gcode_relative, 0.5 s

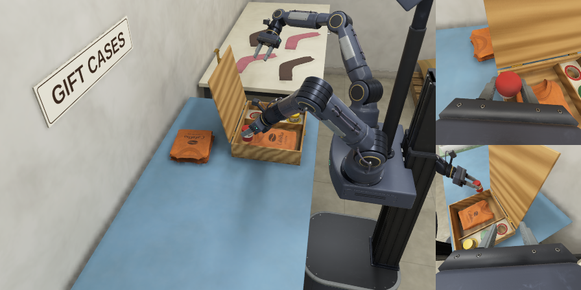R 557 -393 303, 32 69 -65, 91 -42 0, 49. L 540 27 150, 67 -23 -70, -32 -95 0, 49. Base. Camera 276 1348 1113, 23 -76 -61, -97 -26 -5

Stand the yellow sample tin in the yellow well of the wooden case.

T1 G91 G1 X39.6 Y2.5 Z21.8 A8.9 B-1.9 C-4.4 S46.5
T2 G91 G1 X-3.2 Y-81.3 Z-3.4 A0.3 B0.2 C-5.4 S44.8
